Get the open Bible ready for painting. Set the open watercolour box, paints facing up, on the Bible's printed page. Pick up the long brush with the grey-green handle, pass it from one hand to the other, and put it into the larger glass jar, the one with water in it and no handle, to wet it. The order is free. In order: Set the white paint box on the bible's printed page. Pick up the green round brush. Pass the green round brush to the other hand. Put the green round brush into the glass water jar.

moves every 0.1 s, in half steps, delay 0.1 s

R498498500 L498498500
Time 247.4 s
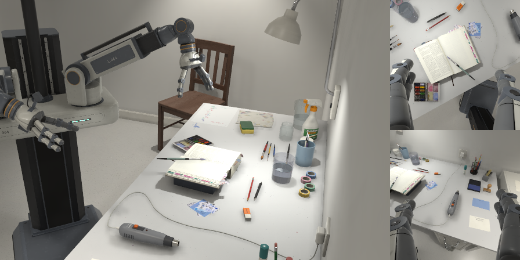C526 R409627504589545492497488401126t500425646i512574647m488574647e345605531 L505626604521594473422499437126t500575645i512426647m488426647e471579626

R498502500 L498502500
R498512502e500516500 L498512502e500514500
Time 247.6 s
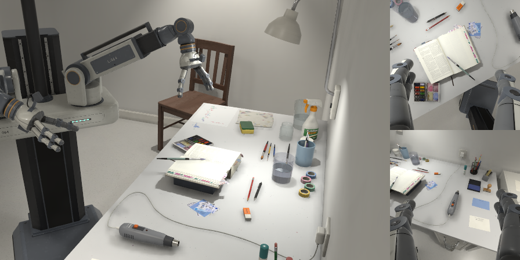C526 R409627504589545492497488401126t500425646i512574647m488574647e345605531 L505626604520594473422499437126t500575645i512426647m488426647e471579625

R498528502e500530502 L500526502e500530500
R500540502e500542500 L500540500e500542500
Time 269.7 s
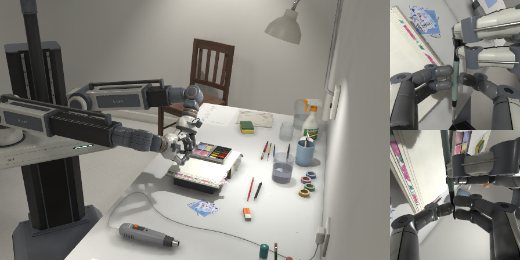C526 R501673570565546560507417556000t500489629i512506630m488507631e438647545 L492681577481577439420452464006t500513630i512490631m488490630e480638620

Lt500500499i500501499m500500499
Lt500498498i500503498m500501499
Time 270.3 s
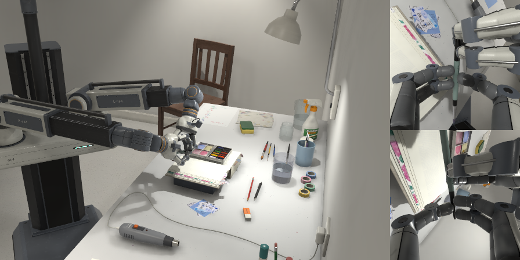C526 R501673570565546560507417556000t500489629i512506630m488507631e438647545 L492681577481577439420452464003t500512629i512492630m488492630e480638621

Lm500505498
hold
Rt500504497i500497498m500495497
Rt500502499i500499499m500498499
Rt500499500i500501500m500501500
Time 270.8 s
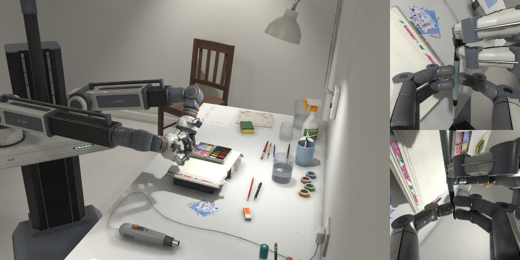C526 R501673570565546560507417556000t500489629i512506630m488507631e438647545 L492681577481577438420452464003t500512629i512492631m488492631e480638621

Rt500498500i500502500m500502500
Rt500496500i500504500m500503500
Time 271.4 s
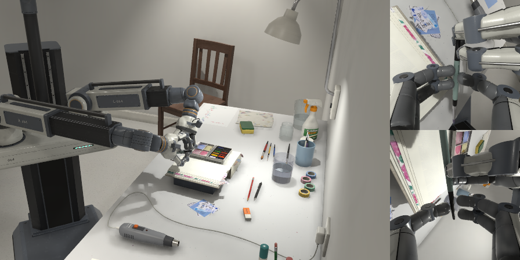C526 R501672570565546560507417556011t500484630i512511630m488512631e438647545 L492681577481577438420452464002t500512629i512492630m488492631e480638620

hold
R496496498t500498500i500504501m500503500
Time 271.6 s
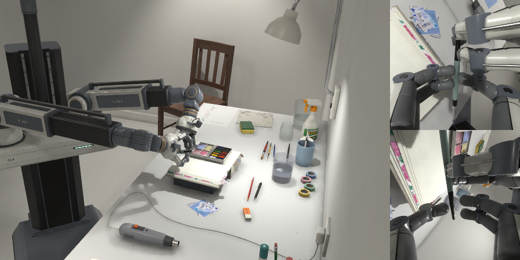C526 R501673570565546560507417556016t500482629i512515630m488515631e438647545 L492681577481577439420452464002t500512629i512492630m488492631e480638620

R487490491t500489500i500512500m500511500
R475482482t500488501i500512500m500512500 L500496502
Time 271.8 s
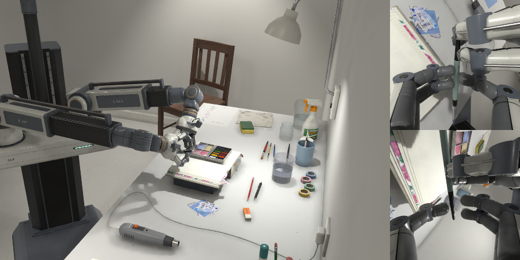C526 R501672570565546560507417556017t500482629i512516630m488516631e438647545 L492681577481577439420452464002t500512629i512492630m488492631e480638620

R458472471m500509500 L512490503500496496500
R442466466 L528484504499492492500
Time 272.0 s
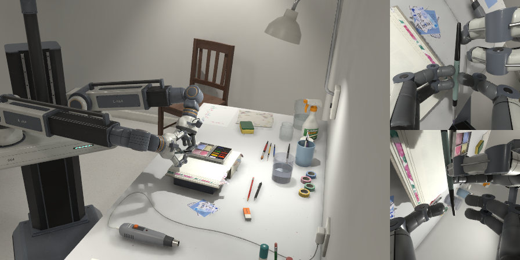C526 R498671568566546560507417556032t500474630i512524630m488524631e436645543 L492681577481577439420452464002t500512629i512492630m488492631e480638621

R432464465t500499500 L548474508499488488500
R428464468t500500499 L565464511499482484500
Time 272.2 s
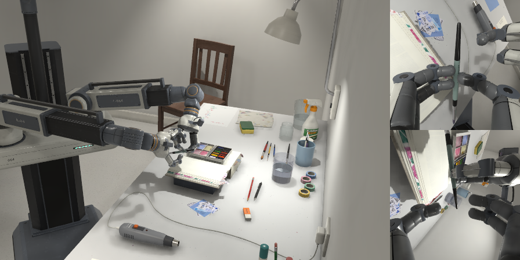C526 R493668564566546560507417556040t500471630i512528630m488528631e431643540 L495679577485577438420454462002t500512629i512492630m488492631e481636621

R428466470 L579458512497478482500
R432468473 L587456513498476480500
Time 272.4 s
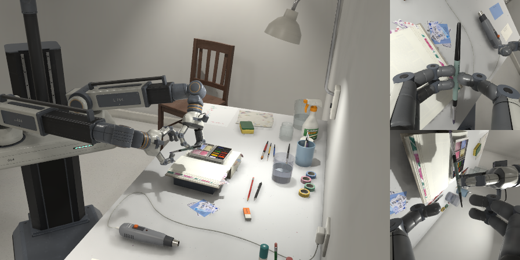C526 R485664561566546560507417556040t500471630i512528630m488528631e424640537 L503676578493577437420458457002t500512629i512492630m488492631e483633622

R447474480 L591454513498476478500
R465482487500498500500 L591456513498476478500
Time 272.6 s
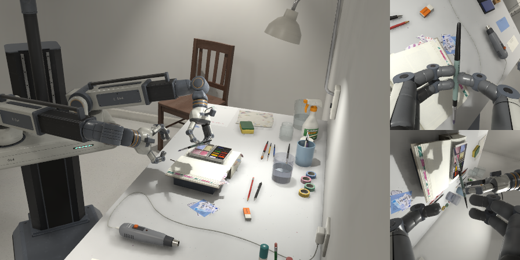C526 R478661557566546560507417556040t500471629i512528630m488528631e417637535 L513671580504577436421463450002t500512629i512492630m488492631e487630624

R483490493 L593458513498474478500
L593460513498474478500
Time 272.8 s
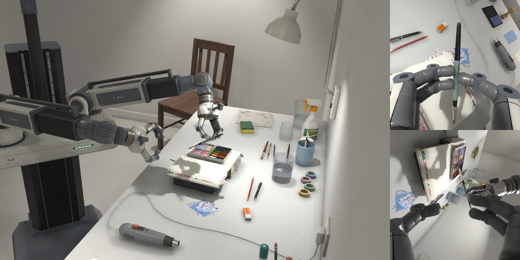C526 R474659556566546560507417556040t500471629i512528630m488528631e413636534 L523667581516576437423469444002t500512629i512492630m488492631e490627625

R498498500 L593464513498474476500i500504499m500505497
L595468513498474476500
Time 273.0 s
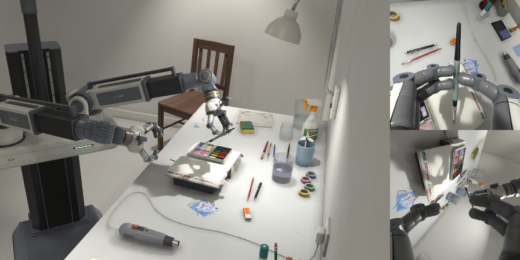C526 R473659555565546560507417556040t500471629i512528630m488528631e413635533 L534663582528573438427475437002t500512629i512492630m488492631e494624625

L595470513498474476500
L597474513498472476500
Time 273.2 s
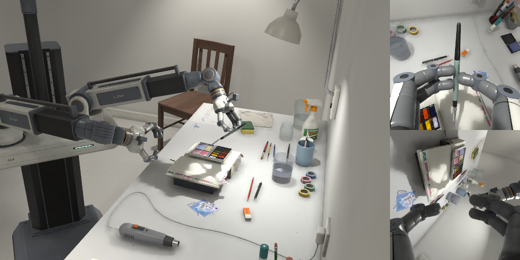C526 R473659555565546560507417556040t500471629i512528630m488528631e413635533 L545659584540570441431480430002t500512629i512492631m488492631e497623625

L597480513498472476500
L597486513498474476500
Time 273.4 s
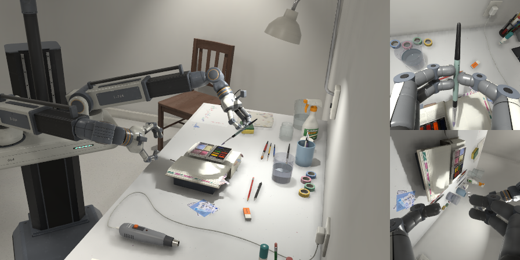C526 R473659555565546560507417556040t500471629i512528630m488528631e413635533 L556656586551566445437485424002t500512630i512493631m488492630e501622624

L599490514498474476500
L599490512498472476500
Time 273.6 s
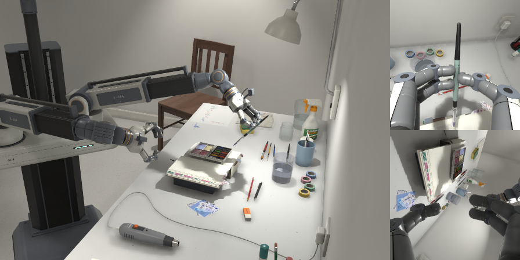C526 R473659555565546560507417556040t500471629i512528630m488528631e413635533 L567655587561561450443490418002t500512630i512493631m488492630e506623623

L599492512498472476500
L597494511498472476500
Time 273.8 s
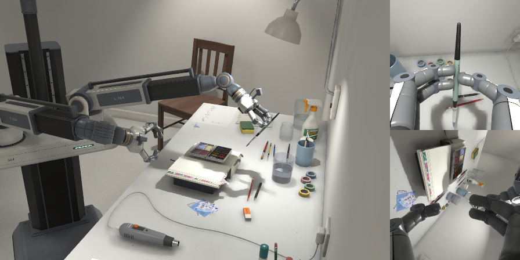C526 R473659555565546560507417556040t500471629i512528630m488528631e413635533 L579654589571555456451494413002t500512630i512493631m488492630e512625621

L589496511498474476500
L578496508498478480500
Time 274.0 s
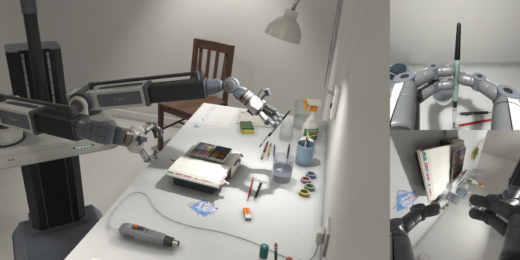C526 R473659555565546560507417556040t500471629i512528630m488528631e413635533 L590653591580548463460497409002t500512630i512493631m488492630e518628618

L558496504499484484500
L536498503499490490500
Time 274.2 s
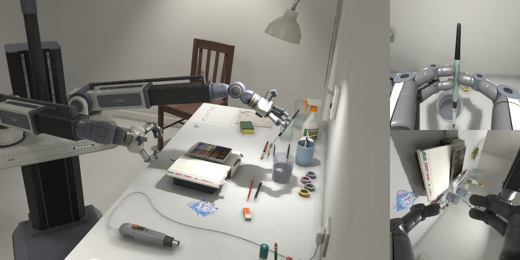C526 R473659555565546560507417556040t500471629i512528630m488528631e413635533 L600653592586542470467499406002t500512630i512493631m488492630e523631616

L516496503498494494500
hold
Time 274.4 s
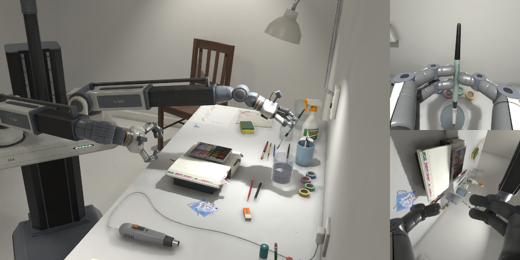C526 R473659555565546560507417556040t500471629i512528630m488528631e413635533 L604653592588538473471500404002t500512630i512493631m488492630e526633615

hold
hold
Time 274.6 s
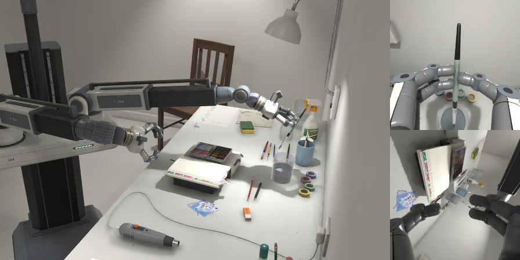C526 R473659555565546560507417556040t500471629i512528630m488528631e413635533 L605653593589537474472500404002t500512630i512493631m488492630e527633614

L502502498500500496500
L508510499499500492500
